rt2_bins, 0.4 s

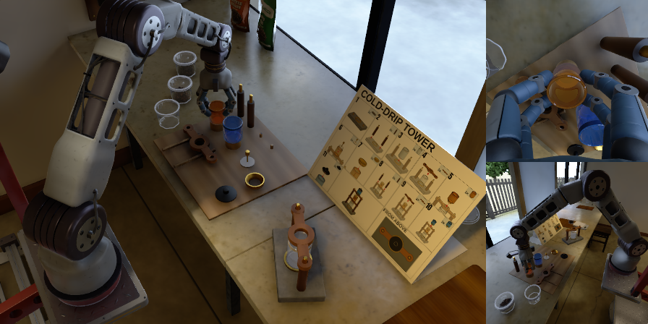R 846 324 82, 0 0 -100, 87 -49 0, 35, tips 19 -26 146, 18 25 146, -18 24 146, -18 -25 146. Base. Camera 279 -761 1089, 36 60 -71, 85 -52 0

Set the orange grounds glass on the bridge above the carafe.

0 127 122 163 128 128 128 215 128 128 128 128 128 128 128 128 128 128 128 128 128 128 128
